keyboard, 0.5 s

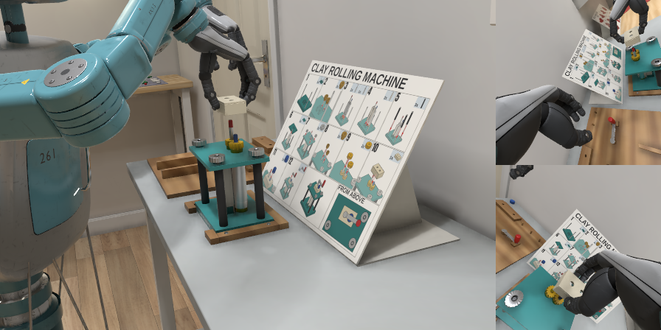R -46 165 945, 0 100 0, 94 0 34, 35, tips 15 22 124, 24 71 125, 7 72 125. L -65 131 1255, 0 100 0, -91 0 42, 28, tips 15 -25 125, 24 -68 125, 6 -68 125. Base. Camera 393, -2 29 96, 100 8 0

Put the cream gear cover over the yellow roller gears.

R> d1 f7 w5 e1 x15
